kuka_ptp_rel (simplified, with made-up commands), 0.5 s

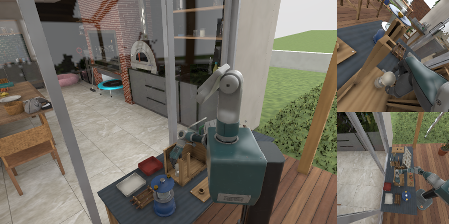R joints -21 42 33 74 85 -83 -97, 285 -499 864, 2 2 -100, 56 83 3, 28, tips 14 17 124, 15 74 125, 6 45 70, -10 42 62, -21 40 56. Torso joints 858. Base. Camera 159 577 1803, 14 -89 -43, -99 -13 -5

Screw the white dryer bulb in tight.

PTP_REL {A1 0.06, A2 -0.03, A3 -0.06, A4 -0.23, A5 0.00, A6 0.04, A7 -0.20}
GRIP(14.0)
SET_thumb({thumb_x -18.7, thumb_y 13.0, thumb_z 0.7})
SET_index({index_x 17.9, index_y -12.3, index_z -0.2})
